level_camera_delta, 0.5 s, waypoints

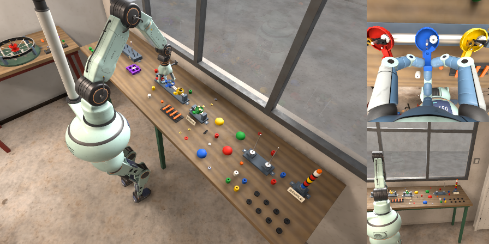R -111 926 1130, 1 100 1, 19 1 -98, 15, tips 0 -16 132, 14 7 132, -13 7 132. Base. Camera 1021, 0 76 64, 100 0 0

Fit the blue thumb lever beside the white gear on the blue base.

R497511499500501500485t500503498i494496496m506497496 B500500500
